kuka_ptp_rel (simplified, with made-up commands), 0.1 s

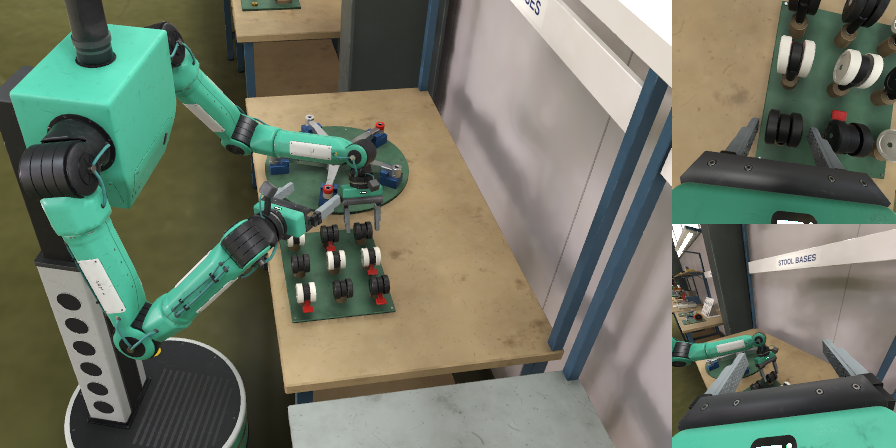R joints 14 6 1 129 71 -75 137, 519 -86 434, 44 90 -7, 89 -42 19, 110. L joints 21 25 -18 87 -132 86 -55, 605 247 69, 13 -37 -92, -95 -32 0, 72. Torso joints 858. Base. Camera 713 -1177 1329, -10 75 -66, 99 16 3

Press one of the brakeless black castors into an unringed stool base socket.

L: PTP_REL {A1 -0.03, A2 -0.21, A3 -0.30, A4 -0.69, A5 -0.16, A6 -0.68, A7 -0.26}
